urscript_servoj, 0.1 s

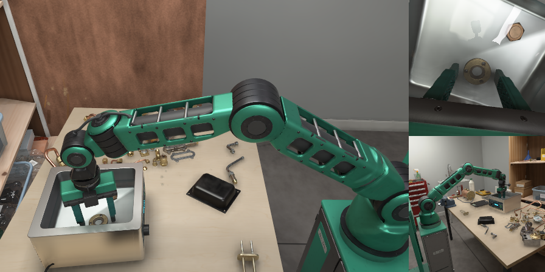R joints -1 53 -7 60 -13 66 -100, 1033 -67 65, -1 0 -100, -94 -34 1, 69. Camera 774 501 830, -3 -79 -62, -100 1 4
servoj([-0.0213, 0.9242, -0.1154, 1.0488, -0.2290, 1.1551, -1.7513])
rq_move(118)

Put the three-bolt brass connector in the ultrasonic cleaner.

sync()
